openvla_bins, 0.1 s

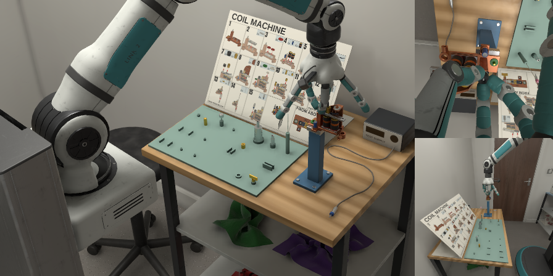R 275 -78 1642, 6 80 60, -5 -60 80, 7, tips 0 -12 146, 103 -34 138, 7 9 146, -7 9 146, -103 -34 138. Base. Camera 1162, -6 -80 -59

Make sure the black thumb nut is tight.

128 128 128 128 128 128 0 128 129 127 129 128 128 128 128 127 128 127 127 130 129 129 128 128 128
